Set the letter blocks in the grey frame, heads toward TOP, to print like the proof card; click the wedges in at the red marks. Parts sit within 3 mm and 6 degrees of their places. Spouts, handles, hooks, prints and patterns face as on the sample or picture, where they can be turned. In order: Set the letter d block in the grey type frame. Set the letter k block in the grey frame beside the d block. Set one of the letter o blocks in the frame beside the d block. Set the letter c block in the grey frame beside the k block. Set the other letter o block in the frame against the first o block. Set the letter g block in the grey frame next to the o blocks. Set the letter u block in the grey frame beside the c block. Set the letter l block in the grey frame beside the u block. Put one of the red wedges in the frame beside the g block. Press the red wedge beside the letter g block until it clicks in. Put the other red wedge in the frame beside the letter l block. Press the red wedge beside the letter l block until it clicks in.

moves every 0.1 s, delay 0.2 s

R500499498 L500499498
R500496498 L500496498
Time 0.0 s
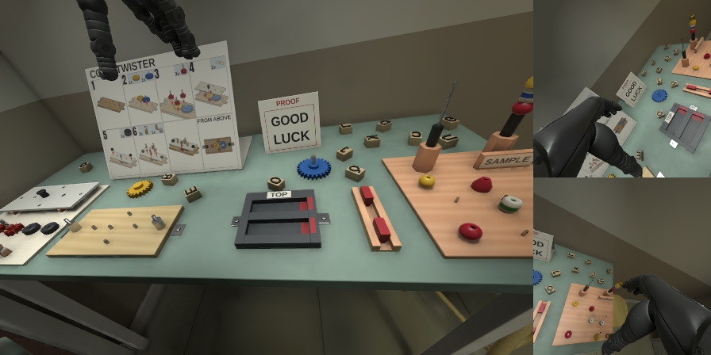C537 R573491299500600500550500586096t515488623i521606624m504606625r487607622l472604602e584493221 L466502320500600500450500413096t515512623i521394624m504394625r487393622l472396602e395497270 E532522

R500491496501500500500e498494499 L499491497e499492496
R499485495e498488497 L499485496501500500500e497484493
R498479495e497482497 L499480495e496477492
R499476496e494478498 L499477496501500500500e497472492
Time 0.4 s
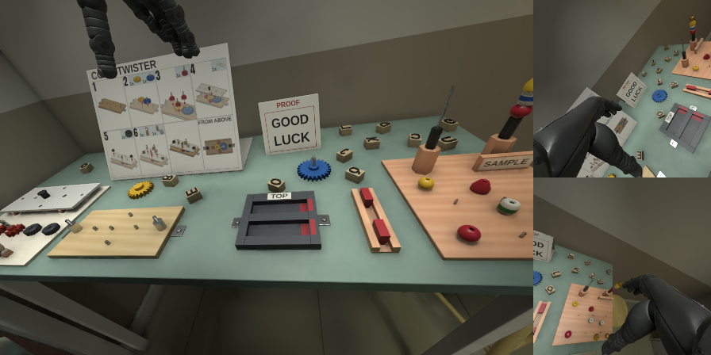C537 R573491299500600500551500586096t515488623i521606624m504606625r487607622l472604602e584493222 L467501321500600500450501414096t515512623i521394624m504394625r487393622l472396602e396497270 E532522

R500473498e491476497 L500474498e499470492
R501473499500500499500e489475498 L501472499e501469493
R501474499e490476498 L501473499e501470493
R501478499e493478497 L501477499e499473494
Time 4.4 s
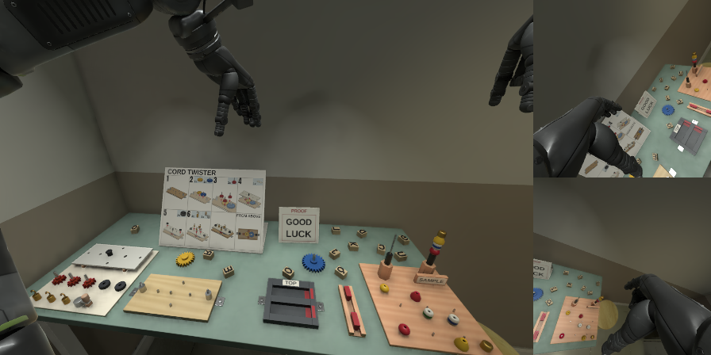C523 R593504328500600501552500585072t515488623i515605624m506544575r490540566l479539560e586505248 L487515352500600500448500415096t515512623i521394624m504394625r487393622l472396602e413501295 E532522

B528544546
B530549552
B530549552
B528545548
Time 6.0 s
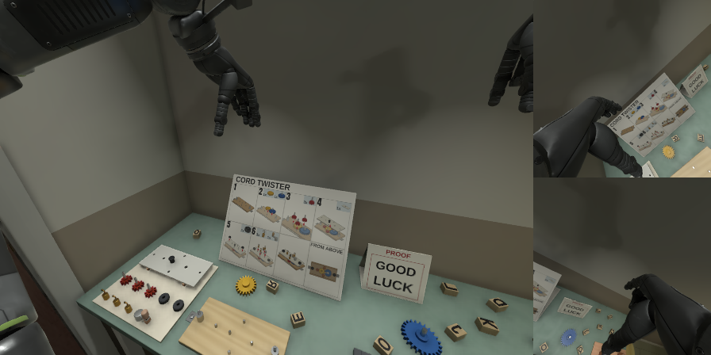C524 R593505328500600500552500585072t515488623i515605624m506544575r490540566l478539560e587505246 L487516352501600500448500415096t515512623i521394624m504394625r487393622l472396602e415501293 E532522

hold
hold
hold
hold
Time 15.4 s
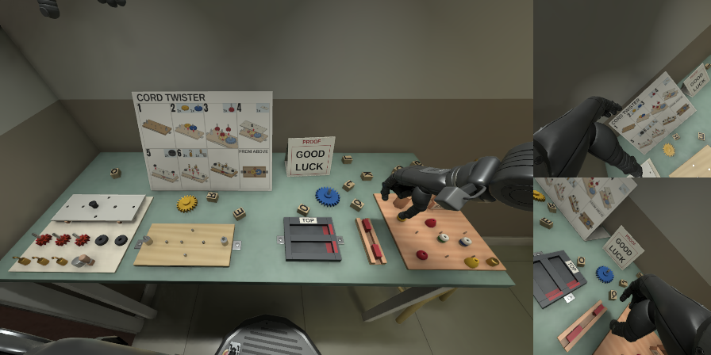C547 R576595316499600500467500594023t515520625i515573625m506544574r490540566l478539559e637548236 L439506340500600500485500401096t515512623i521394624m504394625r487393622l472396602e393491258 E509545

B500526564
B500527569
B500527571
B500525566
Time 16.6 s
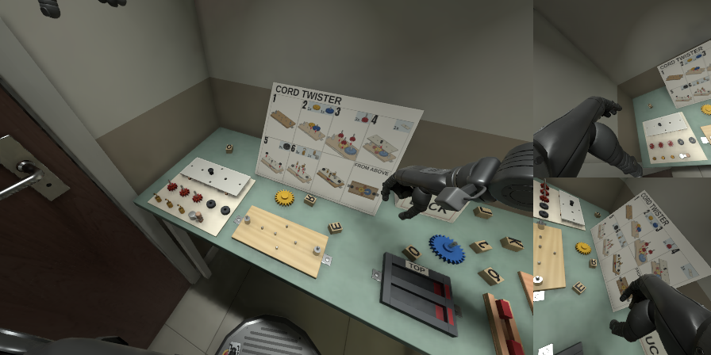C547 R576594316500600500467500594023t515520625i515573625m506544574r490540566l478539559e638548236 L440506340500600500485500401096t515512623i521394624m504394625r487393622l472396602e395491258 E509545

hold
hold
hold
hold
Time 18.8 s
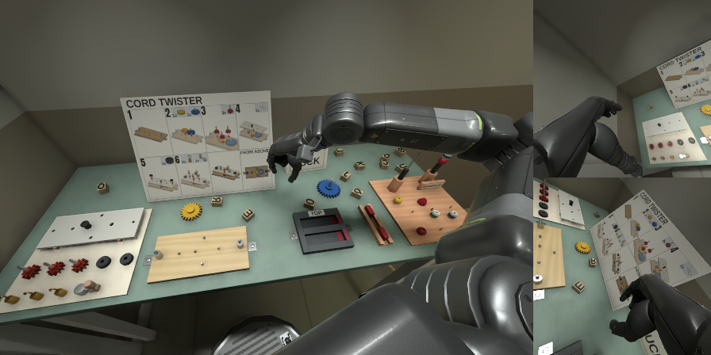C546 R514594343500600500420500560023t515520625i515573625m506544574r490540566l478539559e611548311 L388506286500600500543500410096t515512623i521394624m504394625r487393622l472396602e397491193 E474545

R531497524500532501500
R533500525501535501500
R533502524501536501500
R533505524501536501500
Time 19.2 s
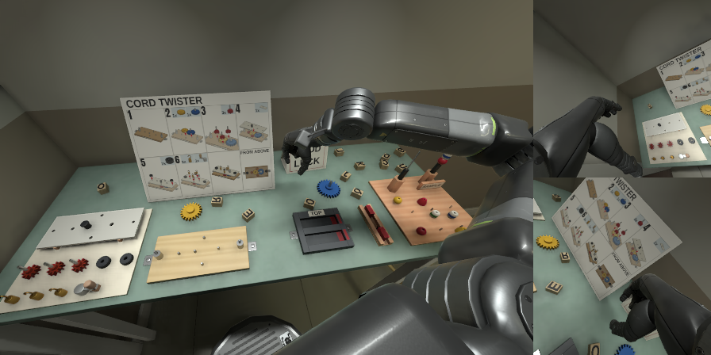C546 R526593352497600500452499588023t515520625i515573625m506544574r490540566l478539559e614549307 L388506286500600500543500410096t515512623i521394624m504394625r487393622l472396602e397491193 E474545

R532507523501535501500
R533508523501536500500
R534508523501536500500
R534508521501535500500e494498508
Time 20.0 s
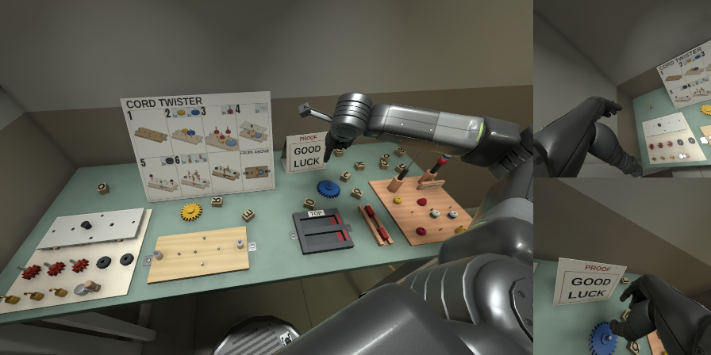C546 R556599372497600506554496584023t515520625i515573625m506544574r490540566l478539559e612550310 L387506286500600500543500410096t515512623i521394624m504394625r487393622l472396602e396492193 E474545

R542504520501535500500
R544502519502535501500
R545502518503535501500
R546503517504535501500
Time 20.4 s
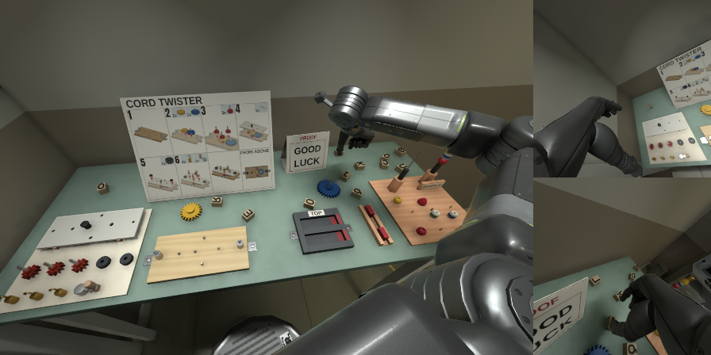C546 R574601381501600508589496546023t515520625i515573625m506544574r490540566l478539559e609550313 L388506286500600500543500410096t515512623i521394624m504394625r487393622l472396602e397491192 E474545

R547504517505535501500
R547506517508534501500e492498508
R544508516511532501500e491500509
R542511516513532500500
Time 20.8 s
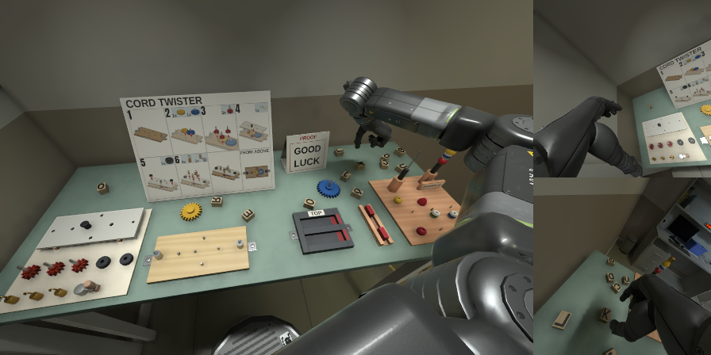C546 R594603388504599513600497494023t515520625i515573625m506544574r490540566l478539559e605550316 L388506286500600500543500410096t515512623i521394624m504394625r487393622l472396602e396492193 E474545

R539516515514532498500
R536521513516530494500
R531523512516527491500
R520521507512520490500
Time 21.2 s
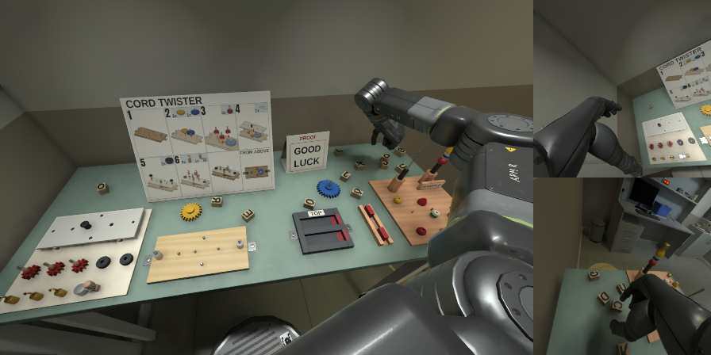C546 R612609396515595528586502448023t515520625i515573625m506544574r490540566l478539559e600554321 L388506286500600500543500410096t515512623i521394624m504394625r487393622l472396602e396492192 E474545

R510517502508512490500
R504510499504506493500
R501505499502503496500
R500501499
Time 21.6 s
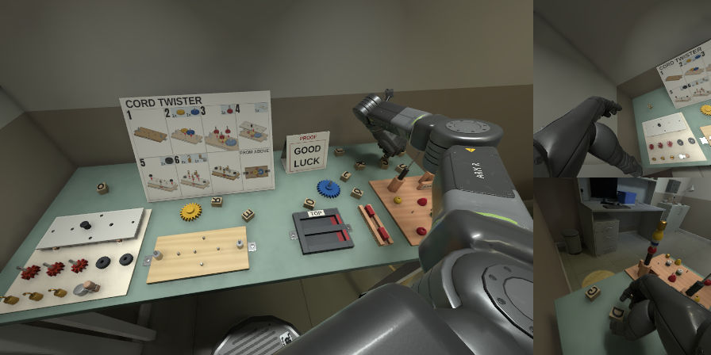C546 R621618399536586536570501428023t515520625i515573625m506544574r490540566l478539559e593559325 L387506286500600500543500410096t515512623i521394624m504394625r487393622l472396602e396491192 E474545

hold
hold
hold
hold
R499497499
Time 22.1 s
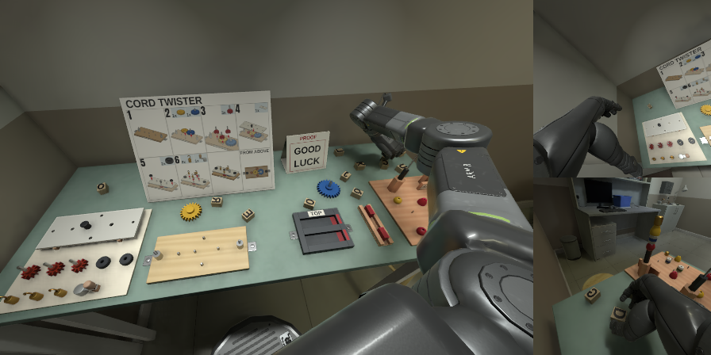C546 R622619399538585536569500427023t515520625i515573625m506544574r490540566l478539559e593559325 L387506286500600500543500410096t515512623i521394624m504394625r487393622l472396602e396491192 E474545

hold
hold
hold
R499503498t500503500i500497500r500500499
R499508498t500508499i500493499m500500498r500500498l501500499
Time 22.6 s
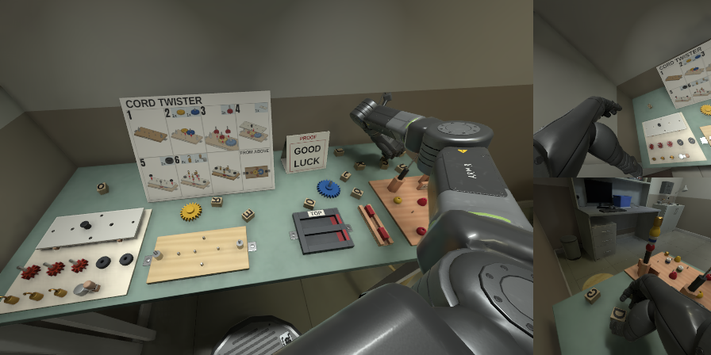C546 R622619399538585536569500427023t515520625i515573625m506544574r490540566l478539559e593559325 L388506286500600500543500410096t515512623i521394624m504394625r487393622l472396602e396491192 E474545

R500510498t500501500i500499500m500499500r500500499l501500500
R499509499m500500501r500500501
R499507499m500500501r500500501l500500501
R499505500
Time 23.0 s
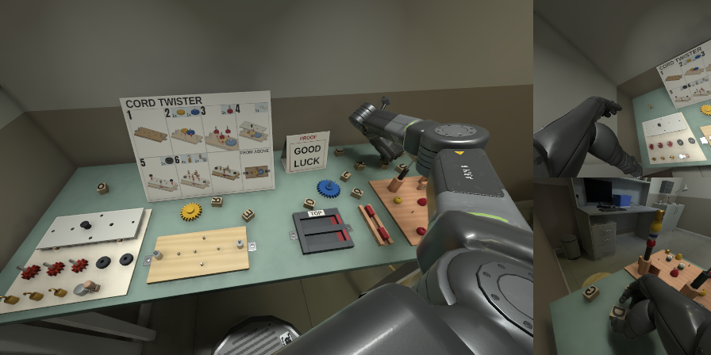C546 R622623398538585536569500427019t515523624i515571625m506543574r490540565l479539559e592561325 L388506286500600500543500410096t515512623i521394624m504394625r487393622l472396602e396491192 E474545

Rt500499500
R499500499
hold
hold
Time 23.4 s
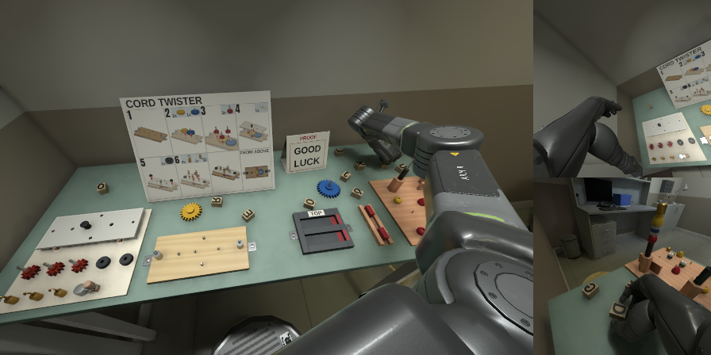C546 R622625398538585536569500427021t515522625i515572625m506543574r490540566l479539559e592562326 L388506286500600500543500410096t515512623i521394624m504394625r487393622l472396602e396491192 E474545

Rt500503500i500497500
R500499499t500509500i500492500
Rt500512500i500488500
R499499500t500504499i500496499
R499499500t501510497i501490497m500500498r500500498l500501498
R499497500t502518494i503483494m500500497r500500497l501500497
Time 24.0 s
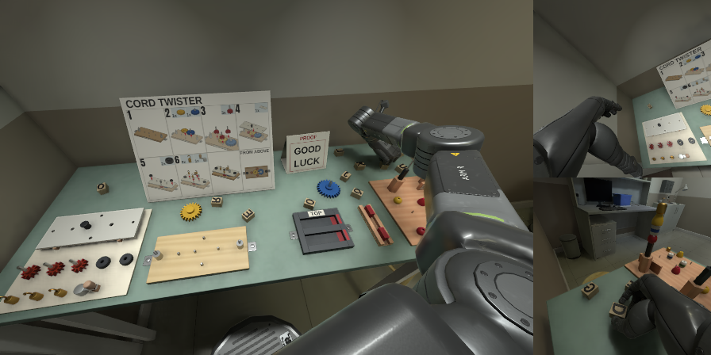C546 R622625398538585536569500427010t515529625i515565626m506543574r490540566l479539559e592562326 L387506286500600500543500410096t515512623i521394624m504394625r487393622l472396602e396491192 E474545

R499488499t502521493i503481493m500500497l501500497
R497477498500498500500i503481493m500500497r500500497l501501498
R486468493500493500500m500500497r500500497l501501498
R473464487500487500500m500500497l500500498
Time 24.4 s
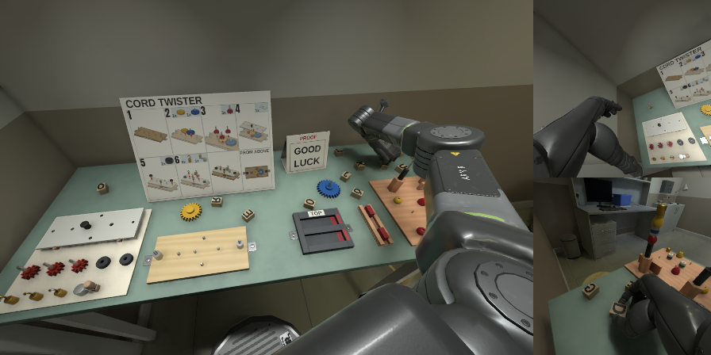C546 R621622398538585536569500428008t515531624i516564625m506543571r490540563l479539557e594560325 L387506286500600500543500410096t515512623i521394624m504394625r487393622l472396602e396491192 E474545

R462469481500482500500m500500497r500500497l500500498
R455477478500479500500
R451484477500477500500m500500497r500501497l500501498
R449489478500476500500
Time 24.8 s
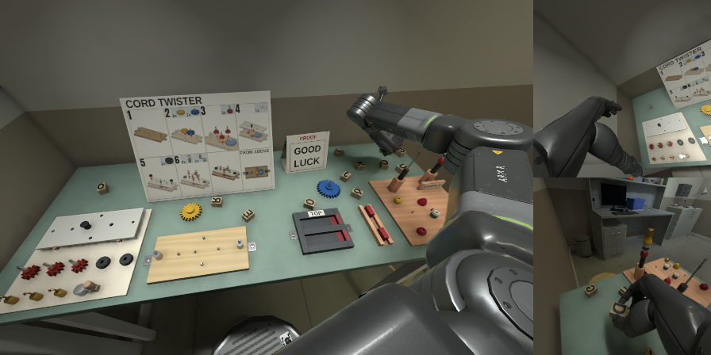C546 R609609393529585543583500444008t515531624i516564625m506544568r490540560l479540554e605554316 L387506286500600500543500410096t515512623i521394624m504394625r487393622l472396602e396491192 E474545

R449492478499476500500m500500497r500501498l500501498
R449494478499475500500
R448496477500475500500
R449498477500475500500m500501499r499501499l500501499e501497499
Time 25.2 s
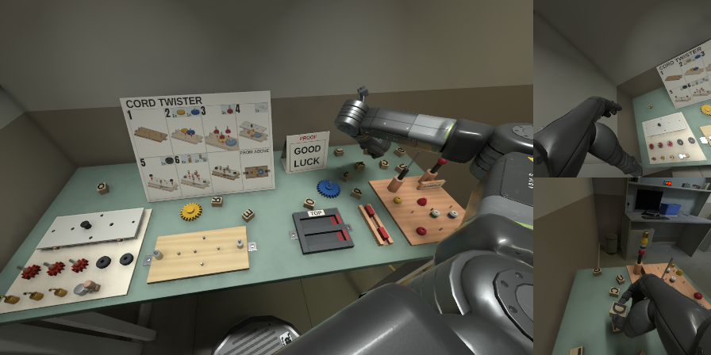C546 R587604383513585551597500476008t515531624i515564625m507544564r490541557l478541552e610553311 L387506286500600500543500410096t515512623i521394624m504394625r487393622l472396602e396491193 E474545

R450500478500475500500
R449501479499476501500
R449504479499476501500r500502499
R449505479500475500500
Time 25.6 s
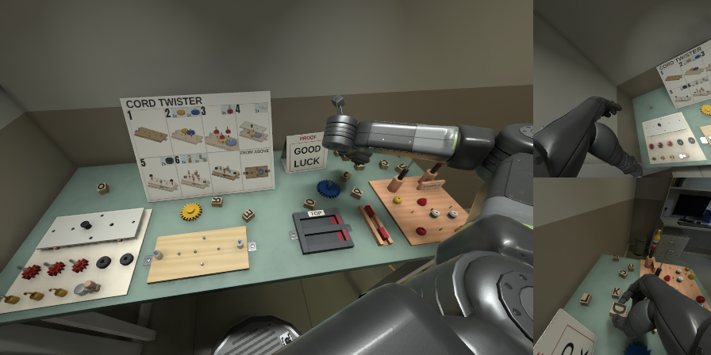C546 R564604374494585552599499513009t515531624i515564625m507545563r490542556l478542551e610552312 L388506286500600500543500410096t515512623i521394624m504394625r487393622l472396602e396492193 E474545

R450507479500475500500
R450511479500476501500e488501512
R454517481500478501500e484501514
R459522483500480500500e484505514
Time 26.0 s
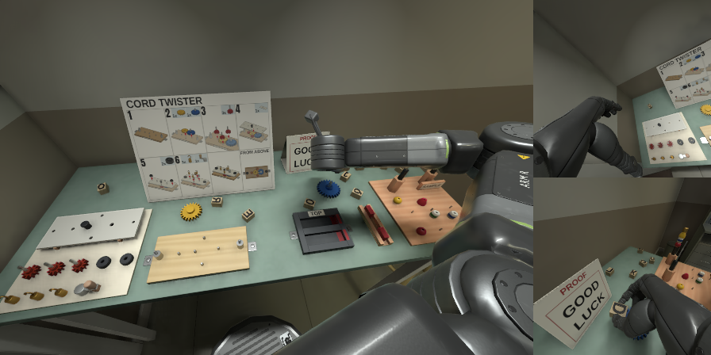C546 R542607364475585546588500548009t515531624i515564625m507545563r490543556l478542551e605554317 L387506286500600500543500410096t515512623i521394624m504394625r487393622l472396602e397492193 E474545

R473523489499487500500e487509510
R486521494499493500500
R496514498
R499507499500499501500
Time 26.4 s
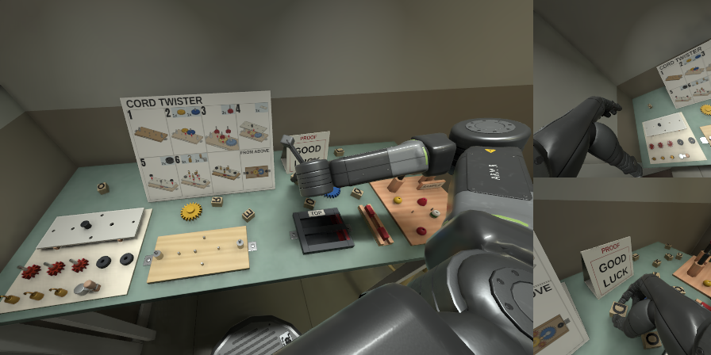C546 R527616358465586538574500568009t515531624i515564625m507545563r490543556l478542551e599556321 L388506286500600500543500410096t515512623i521394624m504394625r487393622l472396602e397491193 E474545

hold
hold
hold
hold
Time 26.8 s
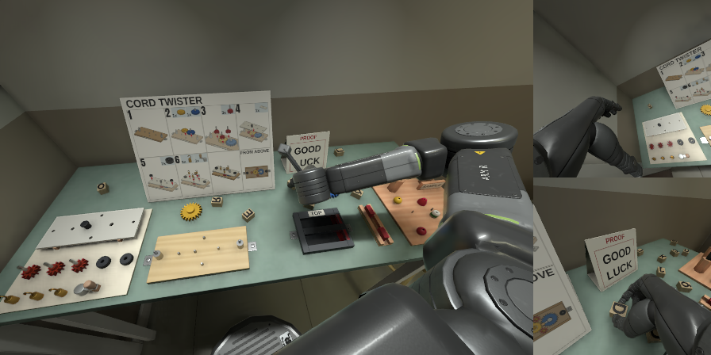C546 R526619357464585537572501569009t515531624i515564625m507545563r490543556l478542551e599557321 L388506286500600500543500410096t515512623i521394624m504394625r487393622l472396602e397491193 E474545

hold
R501500501
hold
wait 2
R499508501501500499500
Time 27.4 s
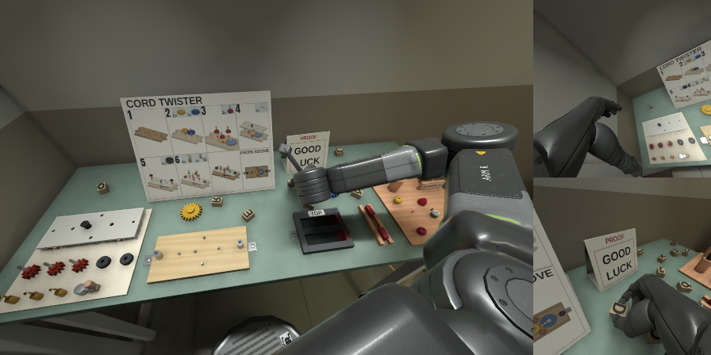C546 R526619358464585537572501569009t515531624i515564625m507545563r490543556l478542551e599557321 L388506286500600500543500410096t515512623i521394624m504394625r487393622l472396602e397491193 E474545

R499517502
R499516501
R499508500
R500502500
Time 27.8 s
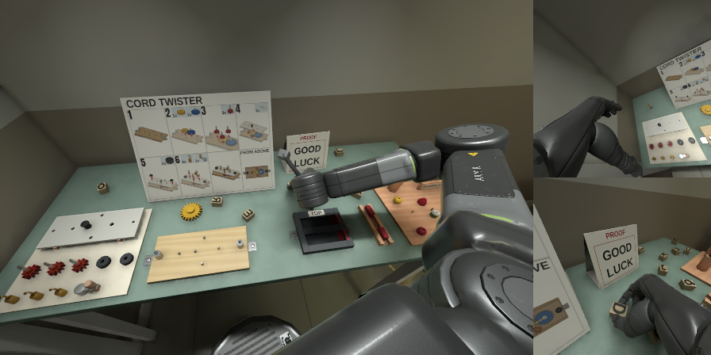C546 R526624358464585538572499569009t515531624i515564625m507545563r490543556l478542551e598559322 L388506286500600500543500410096t515512623i521394624m504394625r487393622l472396602e397491193 E474545

hold
hold
R500500500
hold
hold
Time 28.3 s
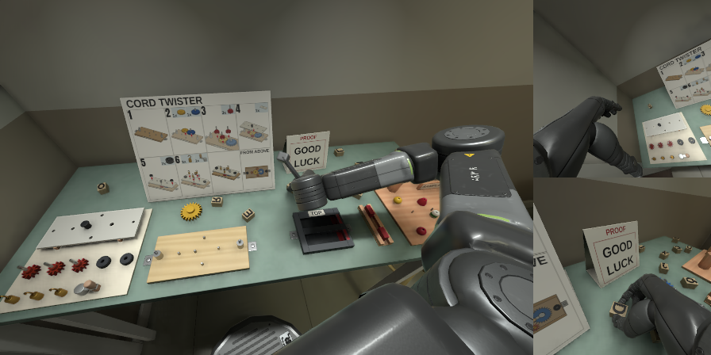C546 R526625358464585538572499569009t515530624i515564625m507545563r490543556l478542551e598560322 L388506286500600500543500410096t515512623i521394624m504394625r487393622l472396602e397491193 E474545

R500499500t500510497i501490497
Rt499500500i500499500
R500498500t500499500i500501500
Rt500499500i500502500
R500498500t500498500i500502500
R500497500t500498500i500502500
R500493500t500493500i500506500m500499504r500498504l500498503
R499489500t500493500m500500506r500499503l500499503
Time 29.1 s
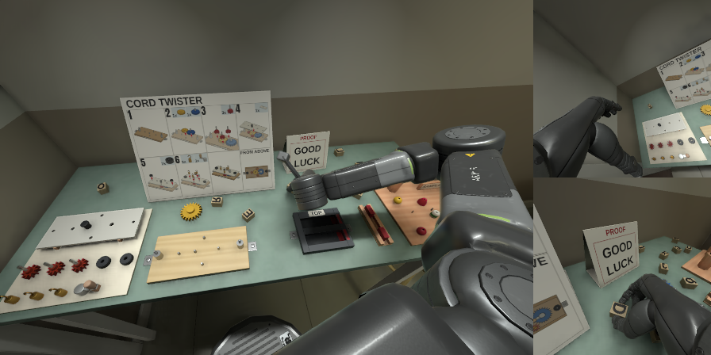C546 R526624358464585538572499569013t515528624i515567625m507545563r490543556l478542551e598559322 L388506286500600500543500410096t515512623i521394624m504394625r487393622l472396602e397491193 E474545

R499486500m500500506r500498506l501498506
R500482500i500502500m500500506l501500504
R500475500m500499505r500500504l500500503
R500471500r500500502l500500502
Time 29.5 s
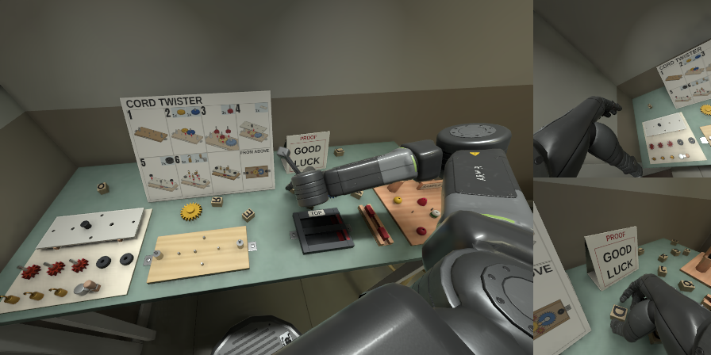C546 R526620358464585538573499569022t515521624i515572625m507544569r490541561l478540555e599557322 L388506286500600500543500410096t515512623i521394624m504394625r487393622l472396602e397491193 E474545

R500474500m500500502r500500502
R500480500r500500502
R499489500r500500502l500500501
Rr500499501
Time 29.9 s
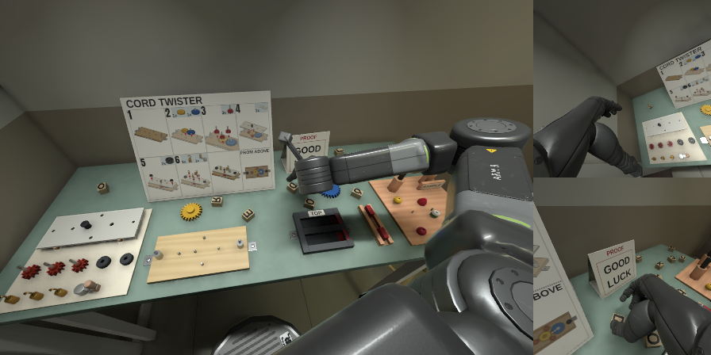C546 R526609358464585538573499569023t515521624i515573625m507543574r490541564l478540558e601554320 L388506286500600500543500410096t515512623i521394624m504394625r487393622l472396602e397492193 E474545

Rr500499501
Rl501499501
B500500499
B499498492
B496495478
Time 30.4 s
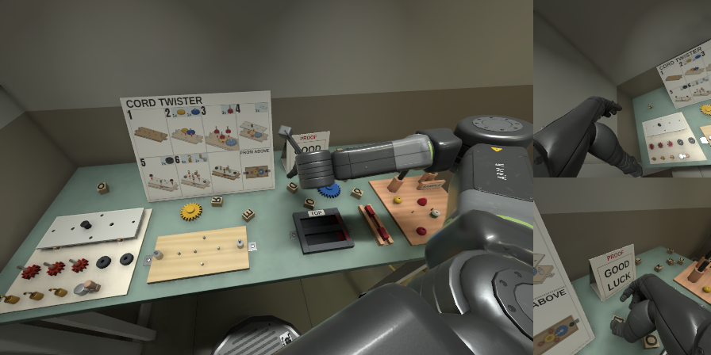C546 R526607358464585538573499569023t515521624i515573625m507544574r490540566l478539559e601554320 L388506286500600500543500410096t515512623i521394624m504394625r487393622l472396602e397491193 E474545

B494491463
B492488450
B490486440
B488485433
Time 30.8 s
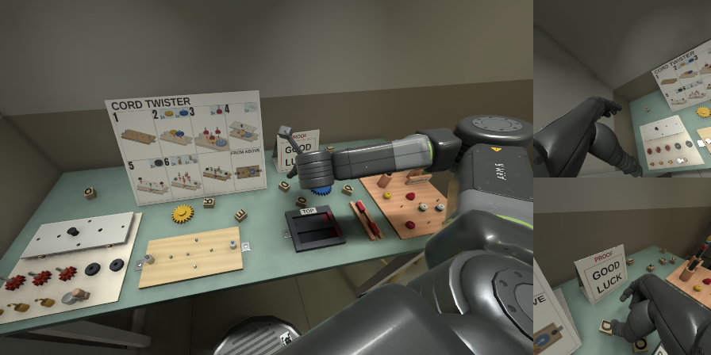C546 R526607358465585538573499569023t515521624i515573625m507544574r490540566l479539560e604554318 L387507286500600500543500410096t515512623i521394624m504394625r487393622l472396602e398492195 E475545

B488484430
B488484431
B489486436
B491488444
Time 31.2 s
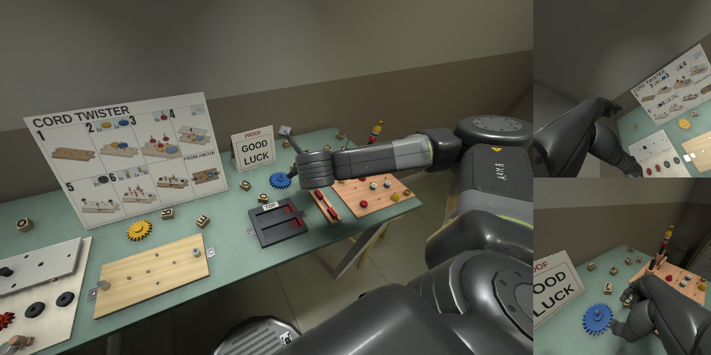C546 R526607358464585538573499569023t515521624i515573625m507544574r490540566l479539560e604554317 L388506286500600500543500410096t515512623i521394624m504394625r487393622l472396602e397491195 E474545

B493490454
B495493469
B497496485
hold
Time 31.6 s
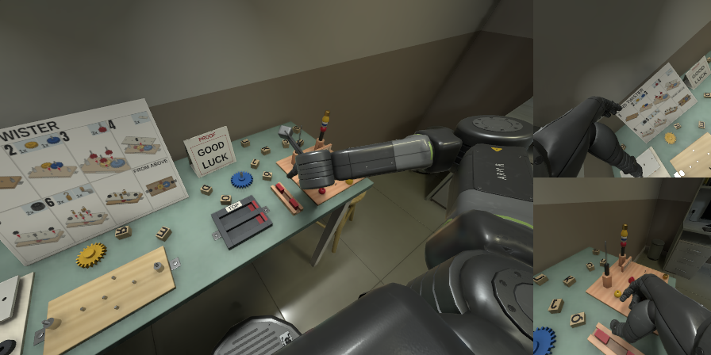C546 R526607358464585538572500569023t515521624i515573625m507544574r490540566l479539560e601554319 L387506286500600500543500410096t515512623i521394624m504394625r487393622l472396602e396491193 E474545

hold
hold
hold
hold
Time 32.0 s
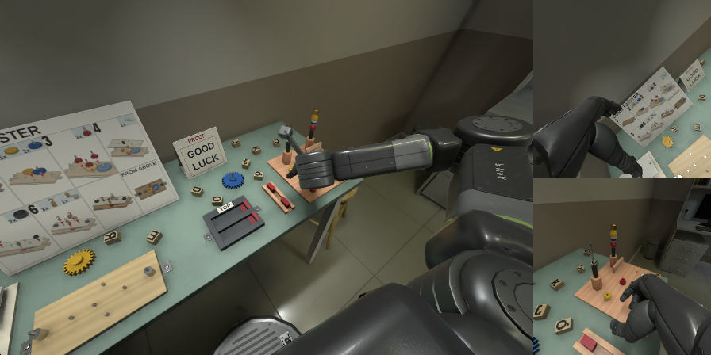C546 R526607358464585538572499569023t515521624i515573625m507544574r490540566l479539560e601554320 L387506286500600500543500410096t515512623i521394624m504394625r487393622l472396602e397491193 E474545

R499499500500499500500
R488497500498491498500
R475495500497482496500
R463494500496473494500
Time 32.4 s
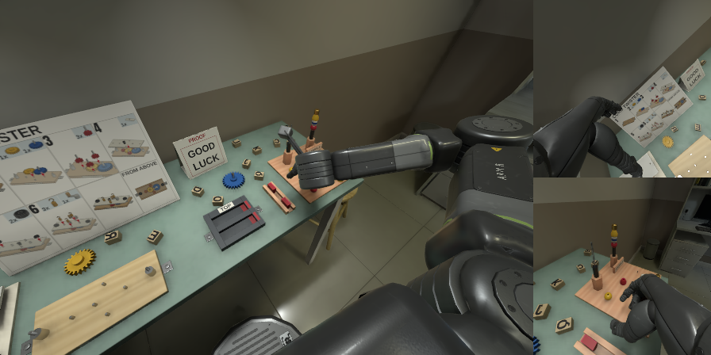C546 R525607358464586537571499570023t515521624i515573625m507544574r490540566l479539560e600553321 L388506286500600500543500410096t515512623i521394624m504394625r487393622l472396602e397491193 E474545

R456493500496468493500
R452492500496465492500
R452494500497465491500
R452495499498465491500e475488514
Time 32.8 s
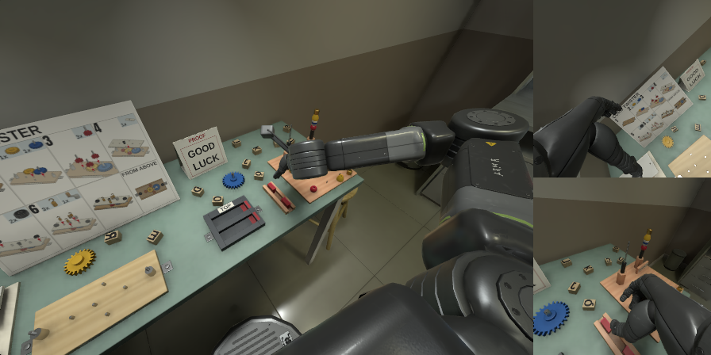C546 R508605357462591516537499593023t515521624i515573625m507544574r490540566l479539560e595550325 L388506286500600500543500410096t515512623i521394624m504394625r487393622l472396602e397491193 E474545

R450497498500464491500e469488515
R451498498501465491500e466490515
R451500498502465491500e464492514 Le500500500
R452501498504465492500e463493512
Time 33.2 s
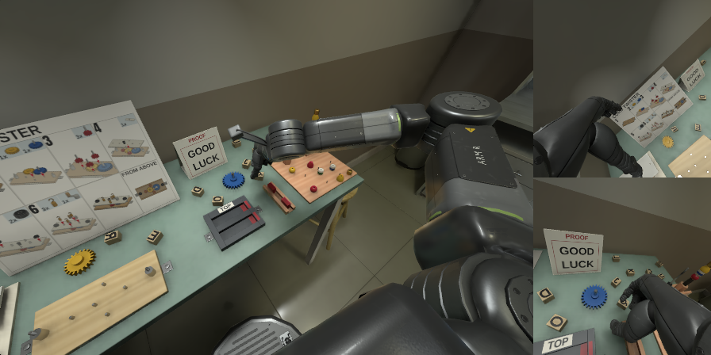C546 R488603356472596496485500599023t515521624i515573625m507544574r490540566l479539560e582546331 L388506286500600500543500410096t515512623i521394624m504394625r487393622l472396602e397492193 E474545

R450501497505464492500
R452507496505465492500
R452508496506466494500
R454516496507466495500
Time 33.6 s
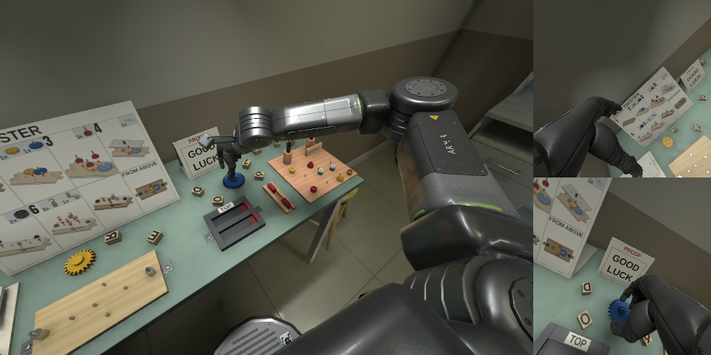C546 R467605355489599491437500578023t515521624i515573625m507544574r490540566l479539560e564543336 L387506286500600500543500410096t515512623i521394624m504394625r487393622l472396602e397492192 E474545

R457522496508468496500
R471525497506478498500
R487523499503489499500
R497516500
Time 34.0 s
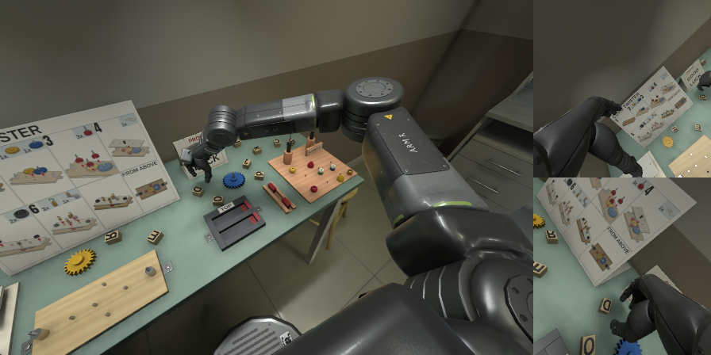C546 R448612353499600498408500540023t515521624i515573625m507544574r490540566l479539560e547548337 L388506286500600500543500410096t515512623i521394624m504394625r487393622l472396602e397491192 E474545

R500507499
R501501499501500501500
hold
R502500500500500500500
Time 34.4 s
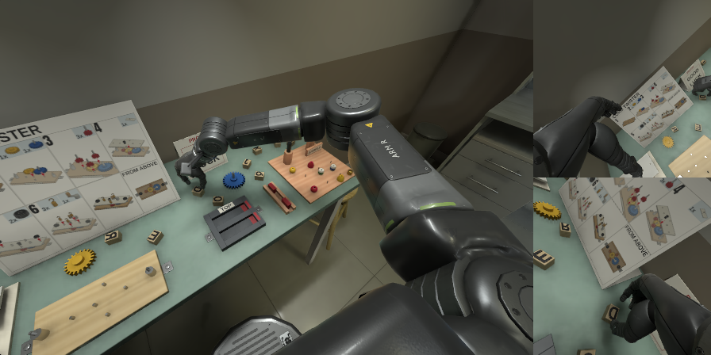C546 R446618354500600500406500535023t515521624i515573625m507544574r490540566l479539560e545551337 L388506286500600500543500410096t515512623i521394624m504394625r487393622l472396602e397491192 E474545

hold
hold
hold
hold
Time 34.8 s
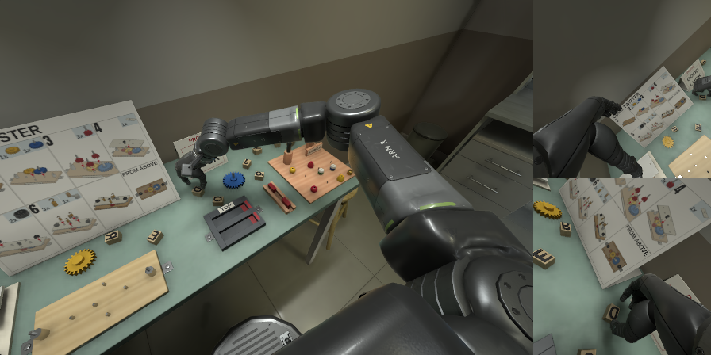C546 R446618354500600500406500535023t515521624i515573625m507544574r490540566l479539560e545551337 L388506286500600500543500410096t515512623i521394624m504394625r487393622l472396602e397491192 E474545

R502498499
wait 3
R501504499t500497500i500503500
R501508499500499500500
R501510500
